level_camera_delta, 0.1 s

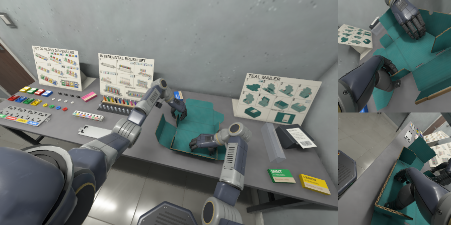R 170 644 302, -1 100 2, -97 -1 24, 80, tips 15 -2 124, 21 93 125, 4 93 124, -12 94 122, -27 93 108. L 54 608 507, 0 100 0, -97 0 25, 22, tips 15 -29 125, 21 -67 125, 4 -66 125, -12 -66 121, -28 -70 110. Base. Camera 661, 0 74 67, 100 0 0

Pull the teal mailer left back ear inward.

R502515498498500499498t500503501i500500500m500500501r500500500l499502499 L503503501500500500492t500495500i500504500m500505500r500505500l500505500 B500500500
